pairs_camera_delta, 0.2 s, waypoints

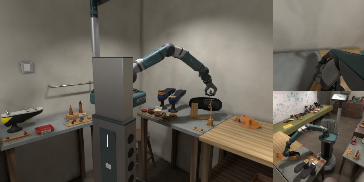R 605 46 1450, -16 89 42, 98 18 -2, 0, tips 18 38 106, 20 50 108, 6 43 65. Base. Camera 495, 0 -98 -19

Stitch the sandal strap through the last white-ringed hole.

position x=+2 y=-5 z=+5 rotation rx=+2.1 ry=+1.5 rz=-5.0 thumb thumb_x=+1 thumb_y=+4 thumb_z=-2 index index_x=+1 index_y=-4 index_z=-2 middle middle_x=+0 middle_y=+1 middle_z=-2 | base forward=+0 left=+0 turn_left=+0.0
